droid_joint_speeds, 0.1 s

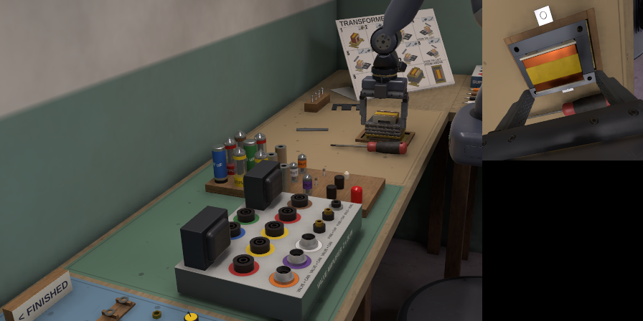R joints -3 32 120 0 27 93, 358 17 860, 0 0 -100, -100 -1 0, 95. Torso joints 516. Base. Camera 28 1426 1329, 45 -81 -37, -89 -46 -7

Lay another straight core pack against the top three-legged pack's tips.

[0.00, 0.01, 0.01, 0.00, -0.01, -0.04, 0.00, 0.000, 0.000, 0.000, 0.00]
